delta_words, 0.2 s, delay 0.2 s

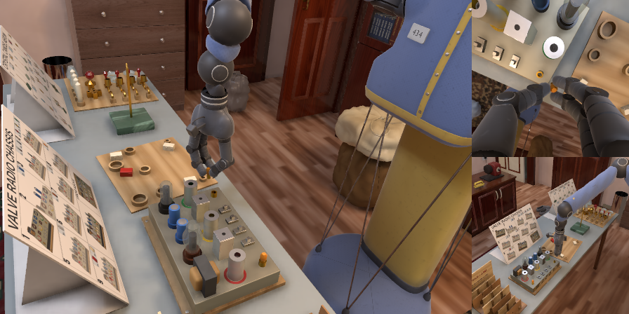R -22 532 746, 0 100 1, -78 -1 62, 0, tips 0 -11 176, 15 13 179, -15 11 178. Base. Camera 651, 4 55 83, 100 -8 0

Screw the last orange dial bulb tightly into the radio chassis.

R right 17 down 13 near 27 ccw 10 close 1t500503499i500497499m500498500 B500500500
